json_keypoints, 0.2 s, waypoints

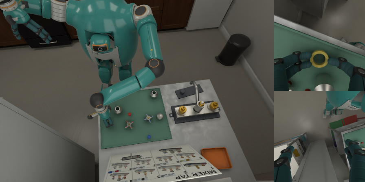R 289 -247 389, 0 0 -100, 0 100 0, 126, tips 0 -75 146, 12 74 147, -12 74 147. L 505 84 16, 0 1 -100, -84 -55 -1, 35, tips 0 27 129, 12 -25 130, -12 -24 130. Base. Camera 795 306 877, -50 -7 -86, -13 99 -1
{"right": {"points": [289.1, -247.2, 508.8, 288.9, -320.1, 388.7, 288.9, -174.0, 388.9], "thumb": [0.0, -74.9, 145.6], "index": [11.5, 73.6, 146.7], "middle": [-11.5, 73.7, 146.7]}, "left": {"points": [504.2, 83.6, 135.7, 481.7, 69.3, 15.5, 527.5, 99.2, 15.8], "thumb": [0.0, 27.2, 129.3], "index": [11.5, -24.8, 130.4], "middle": [-11.5, -24.4, 130.0]}, "base": [0.0, 0.0, 0.000]}

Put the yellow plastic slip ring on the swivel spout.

{"right": {"points": [288.9, -247.1, 508.8, 288.8, -320.0, 388.7, 288.8, -173.9, 388.9]}, "left": {"points": [498.7, 107.4, 160.3, 482.9, 96.4, 40.1, 515.4, 119.8, 40.4], "thumb": [0.0, 22.5, 127.9], "index": [11.5, -20.2, 129.1], "middle": [-11.5, -21.4, 129.0]}, "base": [0.1, 0.0, 0.000]}
